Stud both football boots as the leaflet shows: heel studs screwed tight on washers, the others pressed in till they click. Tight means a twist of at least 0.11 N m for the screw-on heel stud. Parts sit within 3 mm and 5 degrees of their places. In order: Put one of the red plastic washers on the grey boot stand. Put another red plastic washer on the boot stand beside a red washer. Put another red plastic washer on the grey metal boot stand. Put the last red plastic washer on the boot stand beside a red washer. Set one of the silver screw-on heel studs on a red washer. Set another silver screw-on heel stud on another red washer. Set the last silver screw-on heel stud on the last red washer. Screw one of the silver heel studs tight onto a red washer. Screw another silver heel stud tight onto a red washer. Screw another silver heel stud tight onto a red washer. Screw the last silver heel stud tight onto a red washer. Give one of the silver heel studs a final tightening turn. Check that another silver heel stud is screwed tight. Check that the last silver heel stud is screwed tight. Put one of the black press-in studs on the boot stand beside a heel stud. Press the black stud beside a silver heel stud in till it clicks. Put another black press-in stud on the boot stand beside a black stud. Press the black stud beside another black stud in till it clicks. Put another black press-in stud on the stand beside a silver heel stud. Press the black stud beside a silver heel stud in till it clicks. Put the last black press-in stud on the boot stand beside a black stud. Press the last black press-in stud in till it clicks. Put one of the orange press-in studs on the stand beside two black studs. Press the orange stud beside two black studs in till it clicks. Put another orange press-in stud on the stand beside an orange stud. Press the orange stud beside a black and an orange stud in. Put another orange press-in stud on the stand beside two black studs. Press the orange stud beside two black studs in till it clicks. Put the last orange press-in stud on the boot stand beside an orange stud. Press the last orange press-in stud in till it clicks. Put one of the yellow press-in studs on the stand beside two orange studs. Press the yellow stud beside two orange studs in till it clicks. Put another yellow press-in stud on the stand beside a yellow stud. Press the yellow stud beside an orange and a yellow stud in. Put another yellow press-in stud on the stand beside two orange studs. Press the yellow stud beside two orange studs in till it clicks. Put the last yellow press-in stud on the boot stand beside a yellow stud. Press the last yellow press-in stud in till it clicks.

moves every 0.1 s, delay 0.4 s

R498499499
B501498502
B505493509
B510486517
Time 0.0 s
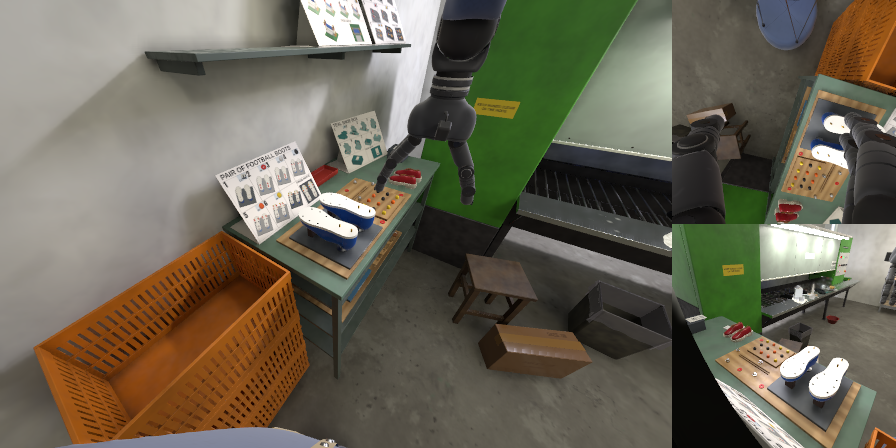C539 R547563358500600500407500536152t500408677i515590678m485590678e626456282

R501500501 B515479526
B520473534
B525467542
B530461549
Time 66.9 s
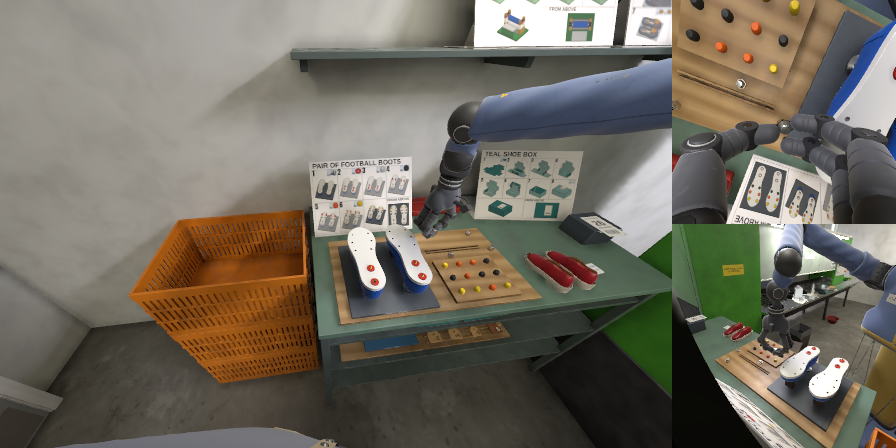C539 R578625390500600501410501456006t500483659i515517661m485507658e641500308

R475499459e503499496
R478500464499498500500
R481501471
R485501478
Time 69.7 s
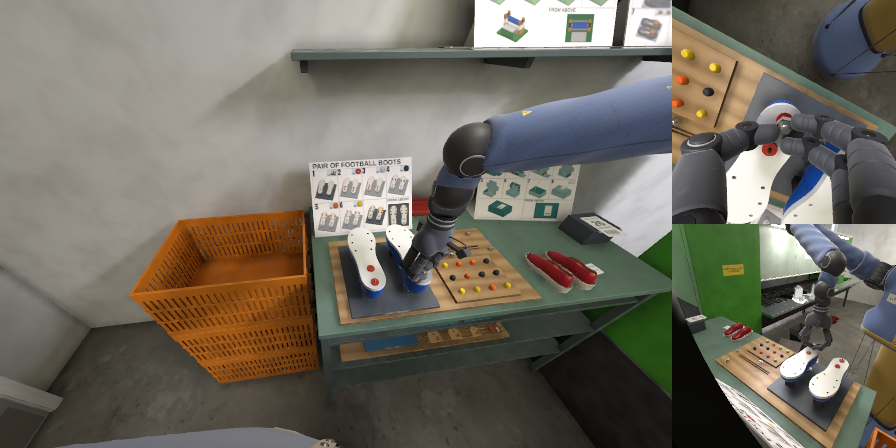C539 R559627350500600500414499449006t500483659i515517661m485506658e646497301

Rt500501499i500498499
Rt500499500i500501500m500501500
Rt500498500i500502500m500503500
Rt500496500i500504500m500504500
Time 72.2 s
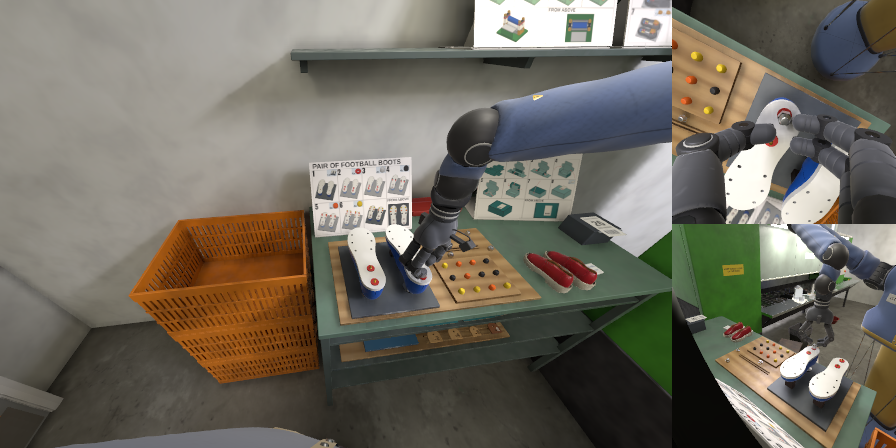C539 R559621350500600500414500449017t500479659i515519660m485518660e646494299

R537499538500497500500e508505495
R538500538501496500500e505506498
R538500538501496499500
R538500539501496499500
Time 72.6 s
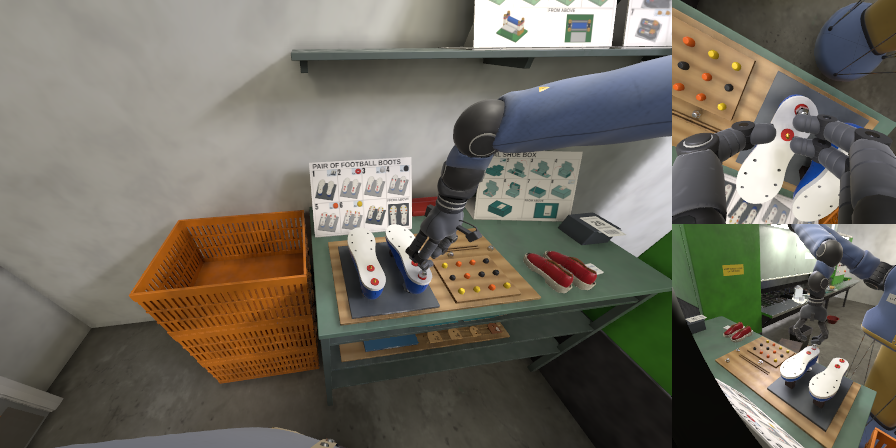C539 R566618357500600500415500447017t500479659i515519660m485519660e648493297

R538502539501496499500
R538504539501497499500e496507509
R538504539501496499500e493506512
R538505539501496499500e493508513
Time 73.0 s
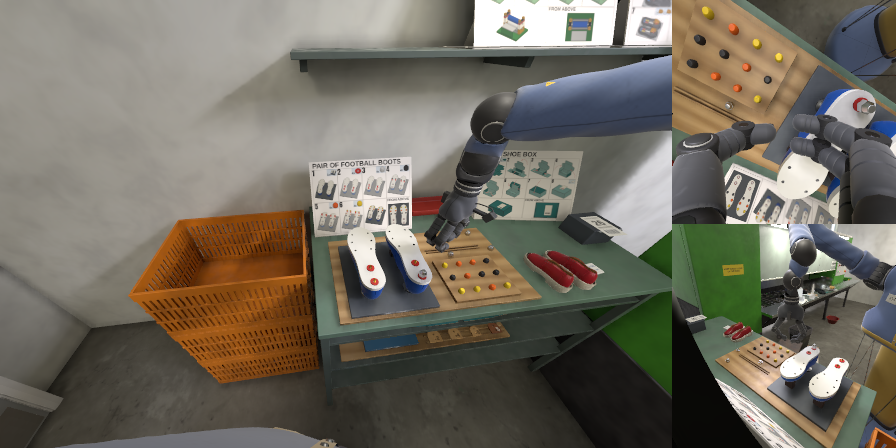C539 R582618373499600499418499443017t500479659i515519660m485519660e649494296

R538508538501496499500e492512516
R537511538501496499500e490514518
R536513537501496499500
R536516537502496499500
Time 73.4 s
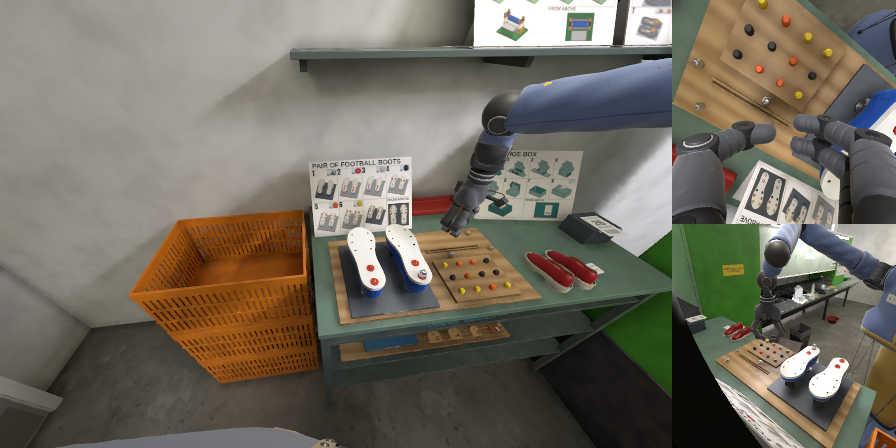C539 R599620390499600499421499438017t500479659i515519660m485519660e648497299

R534520536502496499500e493534524
R532528532501497498500e492540525
R527535528501497499500
R518537521501497499500
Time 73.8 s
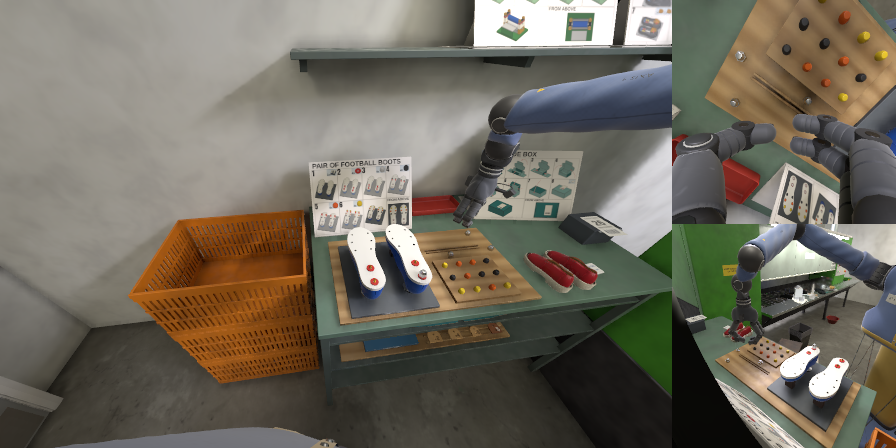C539 R616625407499600498425498434017t500479659i515519660m485519660e644502306

R510534512e498538514
R503526505502499498500e503533508
R501516501e502520504
R498506500
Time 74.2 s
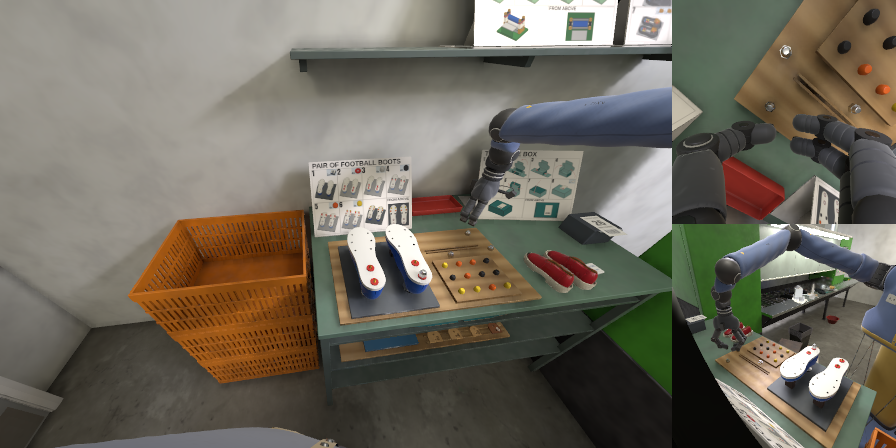C539 R630637421499600499429498430017t500479659i515519660m485519660e640515316

R497502499
R497500499500500500500
hold
hold
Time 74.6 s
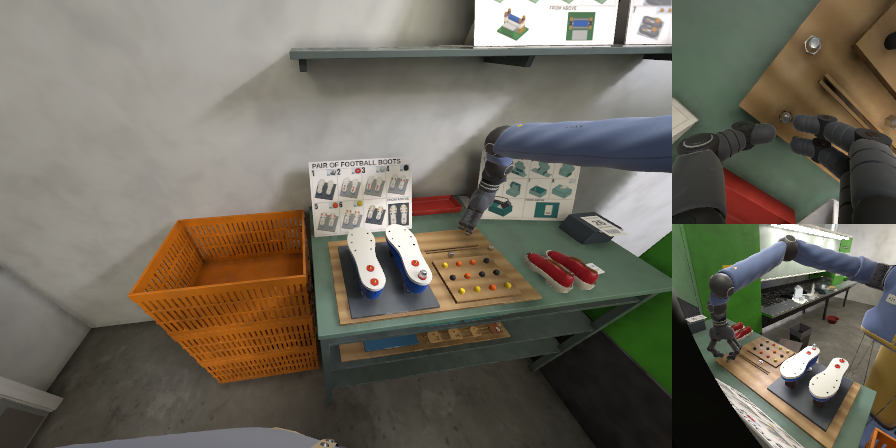C539 R633649424500600500430500428017t500479659i515519660m485519660e640526319

hold
hold
R499508499
R498517498
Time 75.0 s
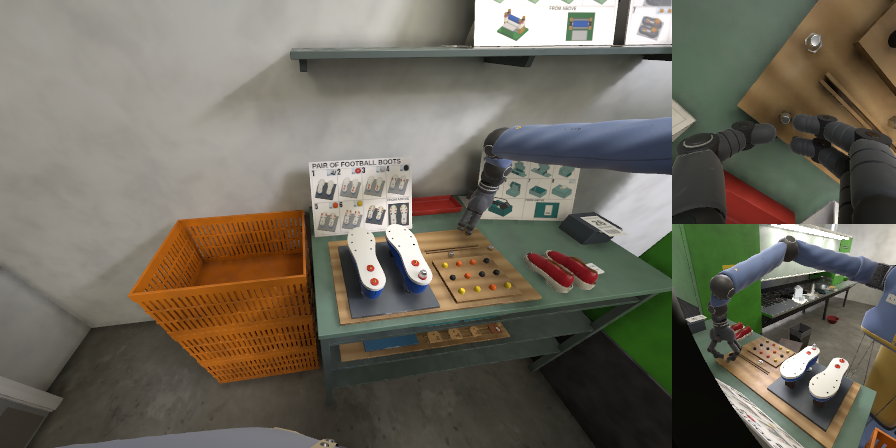C539 R633649424500600500430500428017t500479659i515519660m485519660e640527319

R498518498
R499509500
R499503499
hold
R499498499
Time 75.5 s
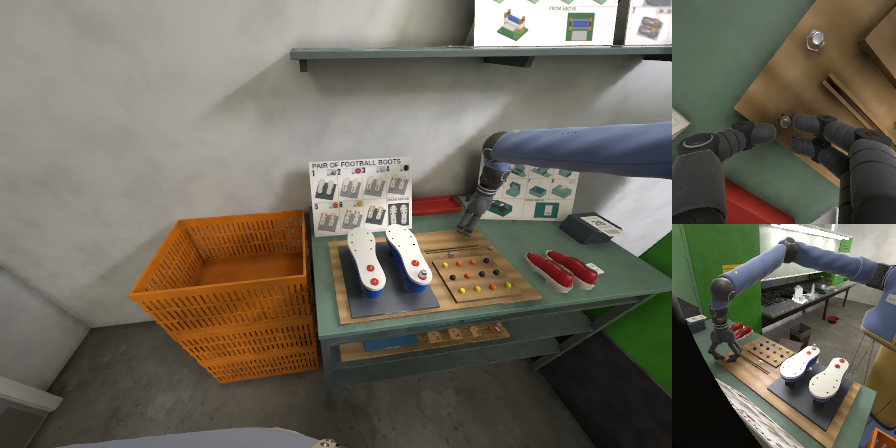C539 R633654424500600500430500428017t500479659i515519660m485519660e640529320

Rt500505500i500496500m500496500
Ri500495500m500495500
Rt500505500i500495500m500495500
Rt500499500i500501500m500495500
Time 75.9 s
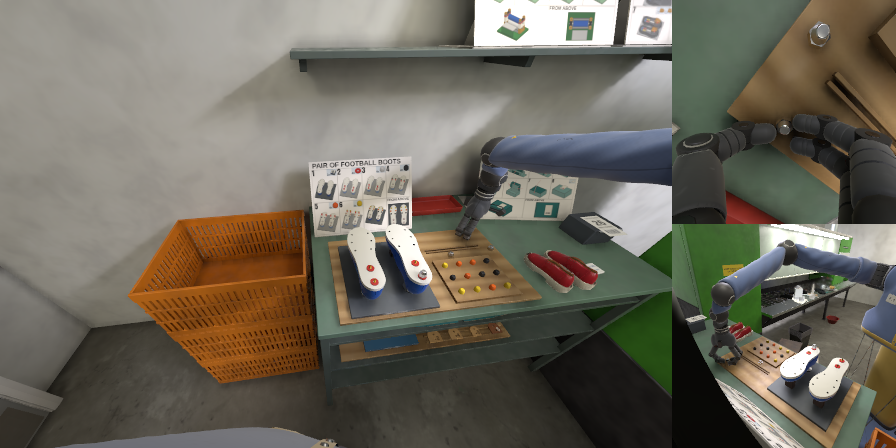C539 R633657424500600500430500428017t500479659i515519660m485519660e640531320

Ri500501499m500495500
Rm500495500
Rm500495500
Rt500502499i500498500m500500499
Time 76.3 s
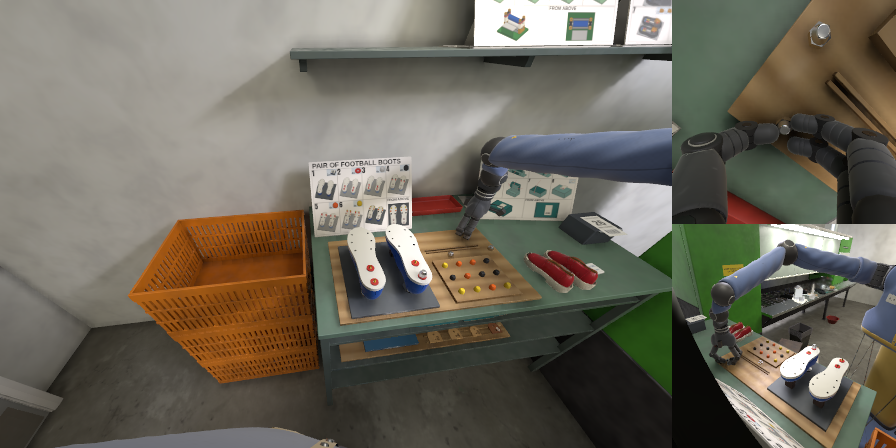C539 R633656424500600500430500428011t500483659i515517661m485514660e640531320

Rt500504498i500496499m500499499
Rt500506497i500495498m500499498
hold
Rt500505498i500495498m500498499
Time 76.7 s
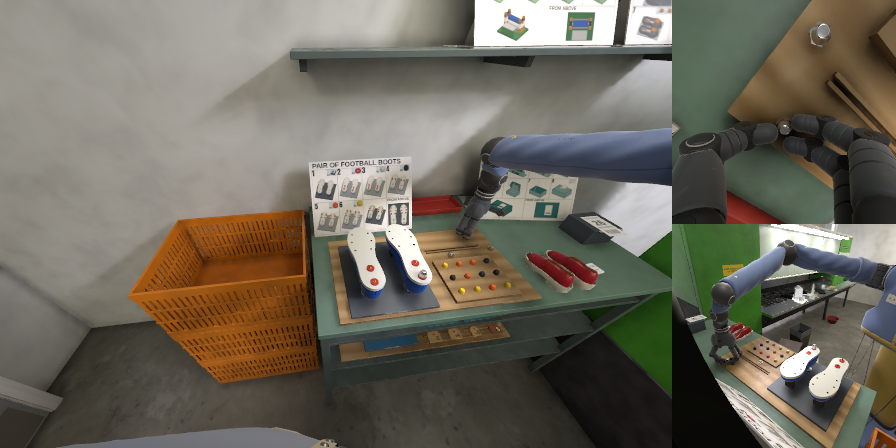C539 R633656424500600500430500428010t500481659i515518660m485509660e640531320

hold
hold
Ri500494498m500499500
hold
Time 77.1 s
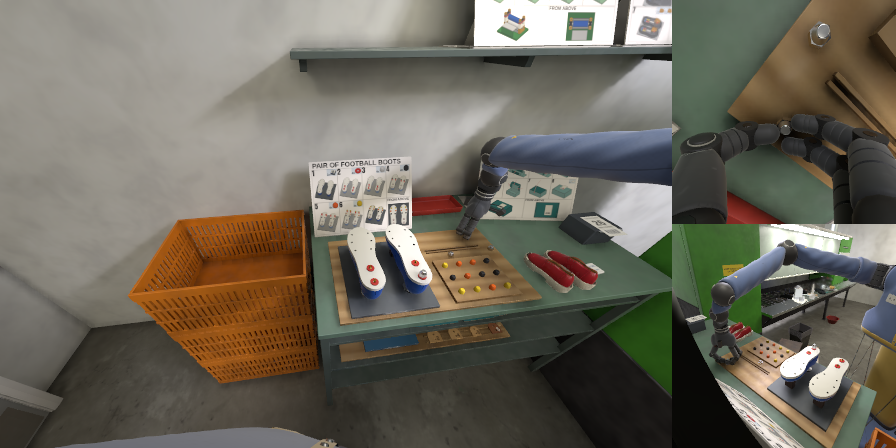C539 R633656424500600500430500428007t500483658i515517660m485508658e640531320

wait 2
R499493499
R498487499
R497479498
R494473496500501500500
R487463491500503500500
R480458485500504500500e503476491
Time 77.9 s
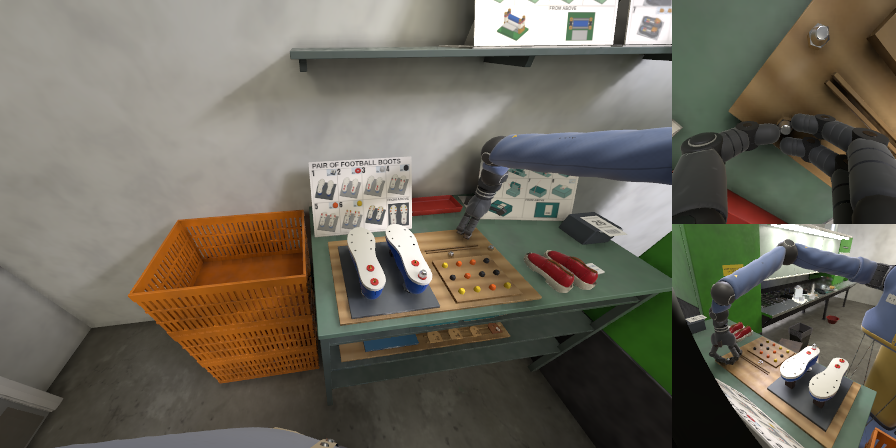C539 R633655424500600500430500429006t500484659i515517660m485506658e640531320

R473459479500504500500
R467464475499504500500
R462472471499504500500
R460477470499504501500
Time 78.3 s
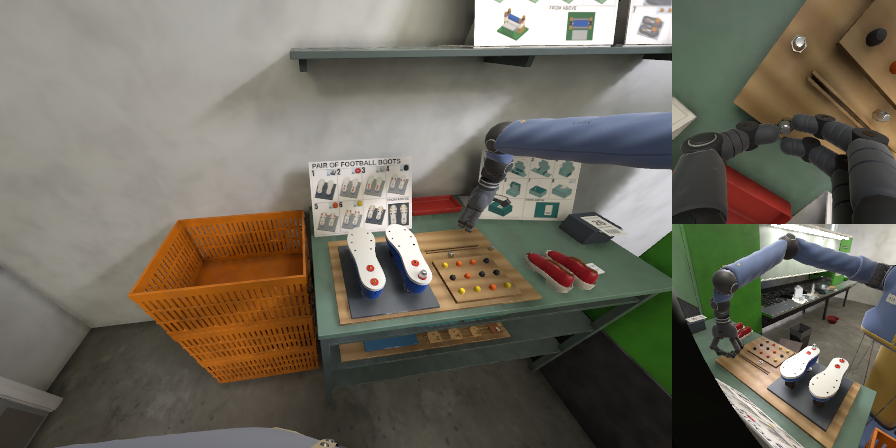C539 R629643422500600500428500431006t500484659i515517660m485506658e642524317

R458482468499505501500t500505498i500493497e505489490
R457484468499505501500
R456488468499505501500e499485494
R456490467499505501500e494480496
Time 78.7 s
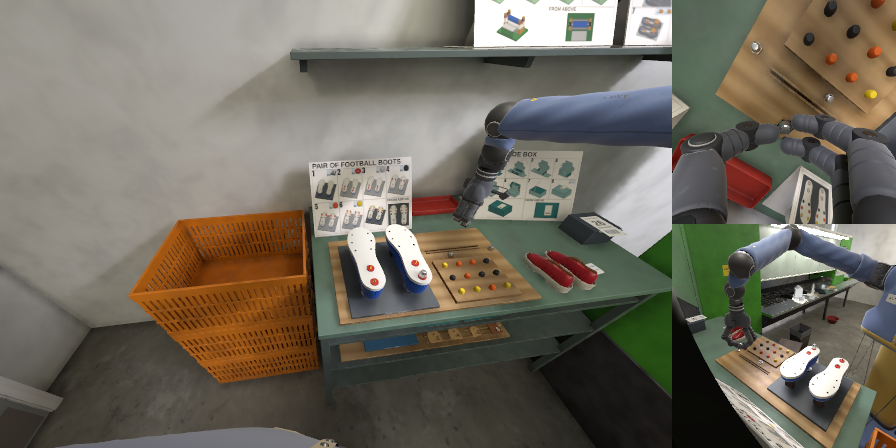C539 R616629411501600501424501435006t500484659i515517660m485506658e646513310

R455492466499505500500e495486497
R455493466499504501500e498495499
R456495467499504501500e499499501
R456496467499505501500e497499503
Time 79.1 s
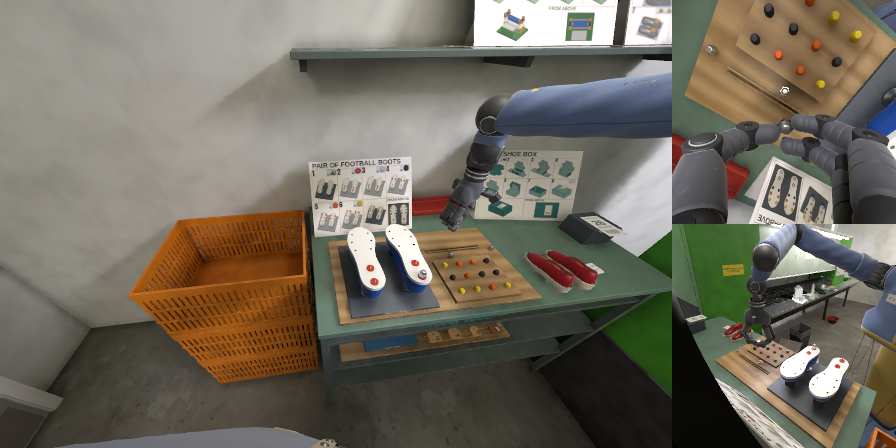C539 R598623398500600501419501441006t500484659i515517661m485506658e648507305

R455498467499504501500e495501505
R456498467499504501500e494501506
R460499470499503501500e493501507
R465499473499503501500
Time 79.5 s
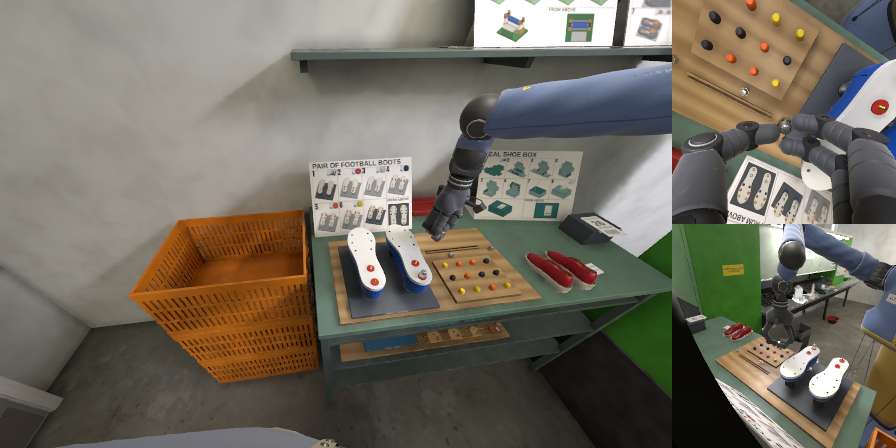C539 R580621383501600501416501446006t500484659i515517661m485506658e647502303

R471500478
R477502483499502500500
R485503490
R493504496
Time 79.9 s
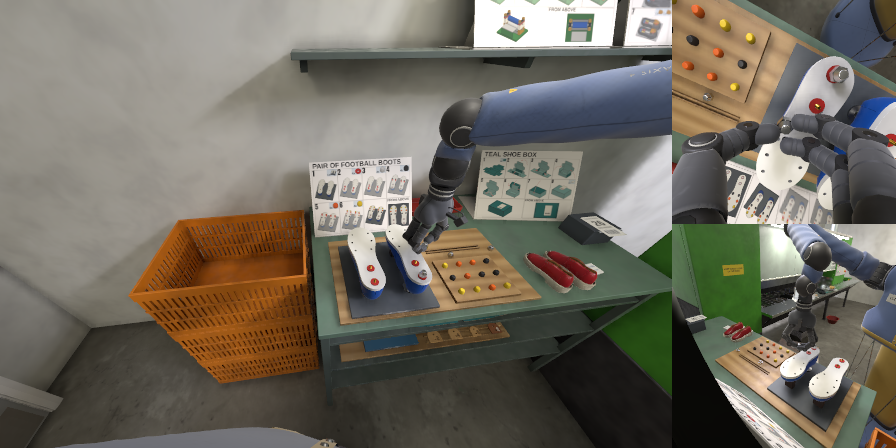C539 R563621370500600501413501451006t500484659i515517661m485506658e644500305

R498503498
hold
hold
hold
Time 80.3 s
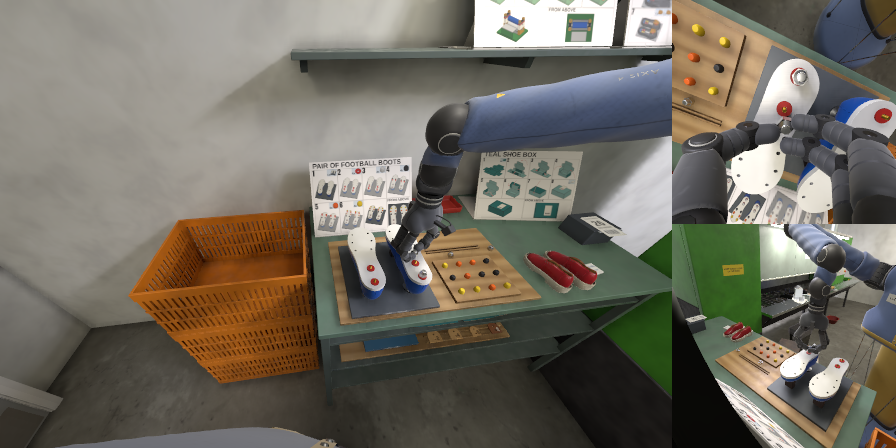C539 R555622364501600500412501453006t500484659i515517661m485506658e641501308

hold
hold
hold
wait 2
R501501496
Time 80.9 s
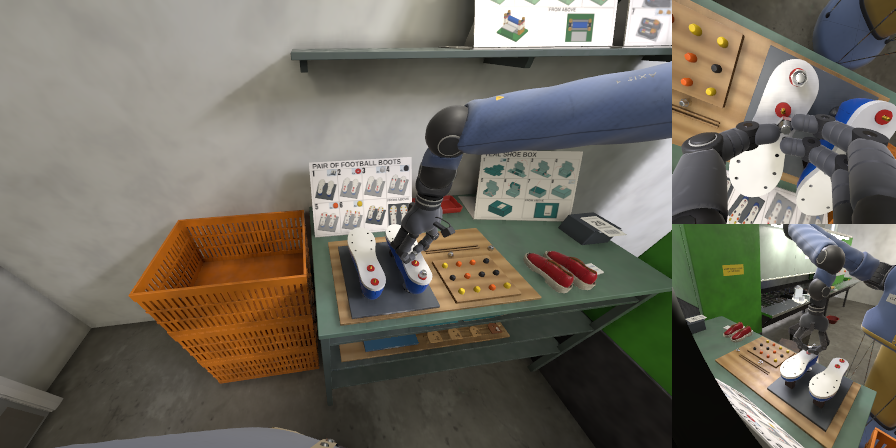C539 R555623364500600500412500453006t500484659i515517661m485506658e642501308

R504503493
R505504494
R503503497
R500502499
R498502500
R498502500
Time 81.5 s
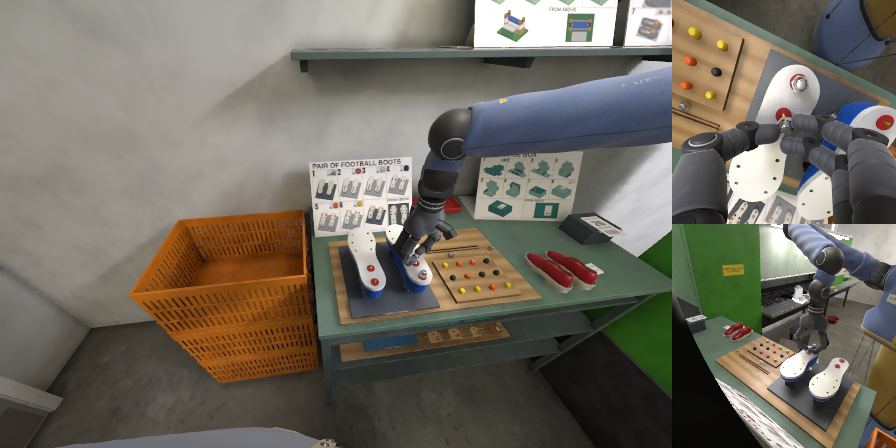C539 R557624362500600500412500453006t500484659i515517661m485506658e643502308

R499502499
R499501499
hold
hold
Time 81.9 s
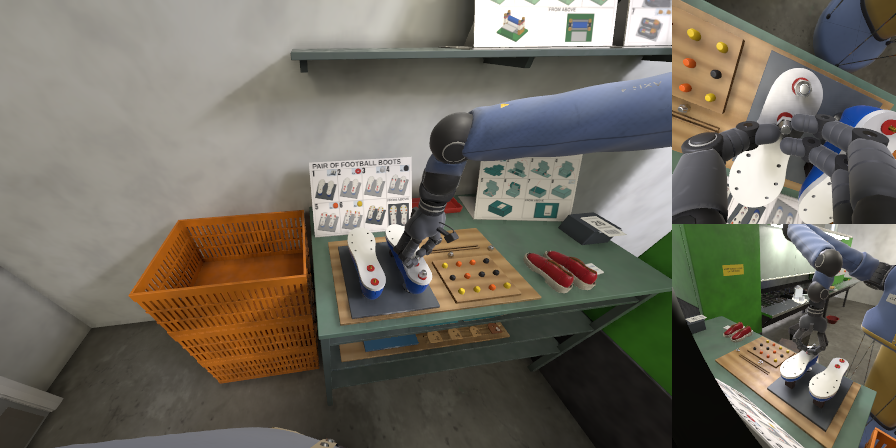C539 R557626362500600500412500453006t500484659i515517661m485506658e644503307

Rt500503498i500494497
Rt500501499i500498499
Rt500499500i500501500m500501500
Rt500498500i500502500m500502500
Rt500496500i500504500m500504500
Rt500495500i500505500m500505500
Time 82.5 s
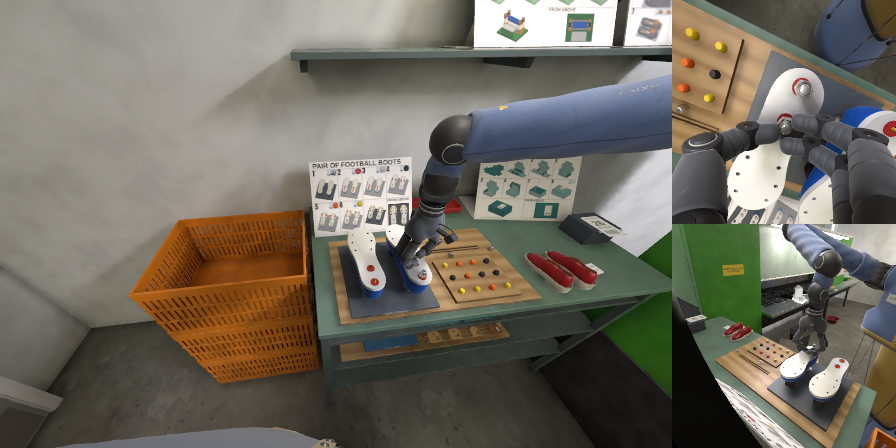C539 R558626362500600500412500453006t500484659i515518661m485506658e644504308

Rt500497500i500503500m500507501
Ri500499500m500509502
Ri500497499
Rt500501500m500505501
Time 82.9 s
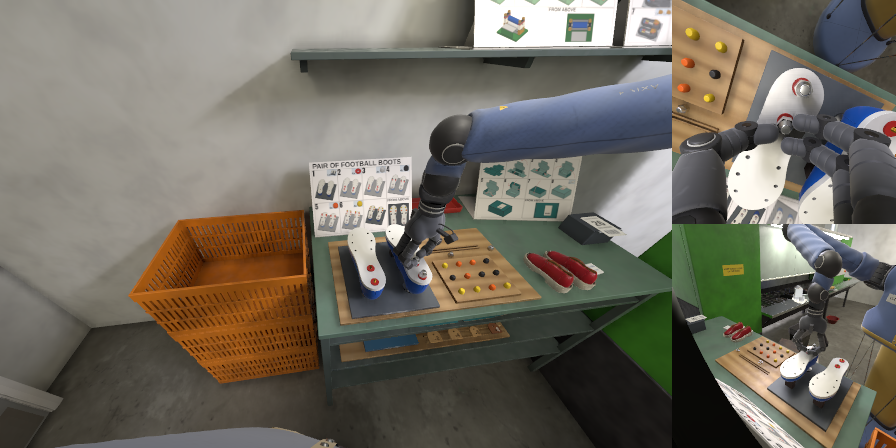C539 R557626362500600500412500453009t500482659i515519661m485508658e644504308

hold
Ri500499500
R498498499
R498495499
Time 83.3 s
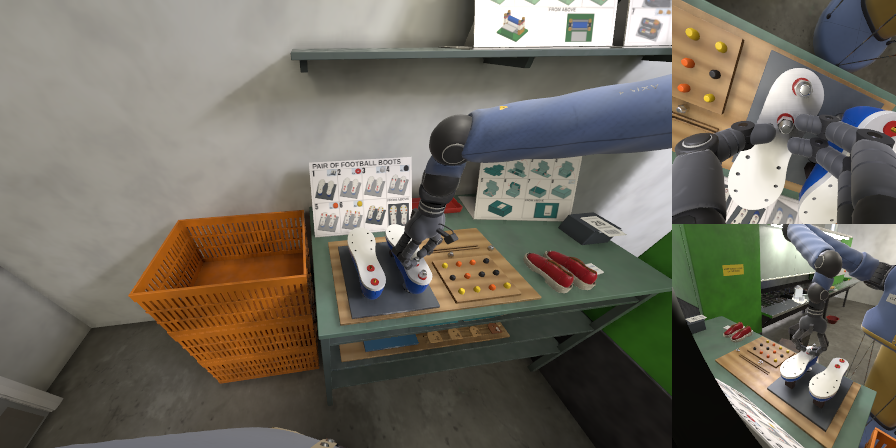C539 R557626362500600500412500453018t500479659i515521661m485516660e644504308

R499491500
R499486500e501492495
R499483499e500490494
R499488499e501494496
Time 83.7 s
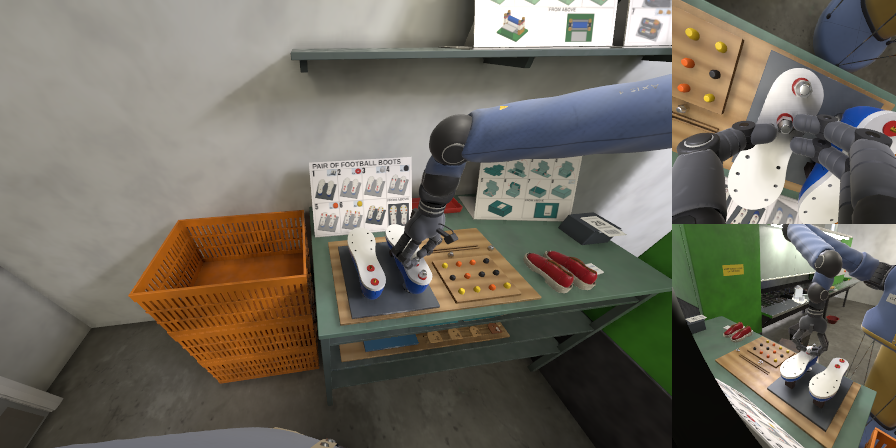C539 R557626362500600500412500453017t500480659i515519660m485519660e644504308

hold
R499499500
hold
R499498500
